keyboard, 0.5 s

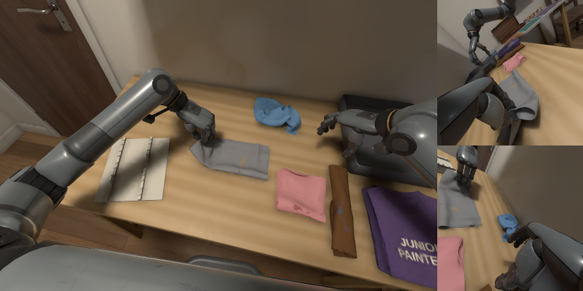R 330 460 337, -1 100 3, -43 -3 90, 72, tips 17 2 124, 28 91 125, 6 91 124, -17 91 121. L -49 515 383, 8 100 -2, -97 8 24, 0, tips 16 -36 124, 24 -49 125, 6 -49 125, -13 -48 121. Base. Head 8 55. Camera 580, 0 82 57, 100 0 0

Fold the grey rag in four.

L> d1 r1
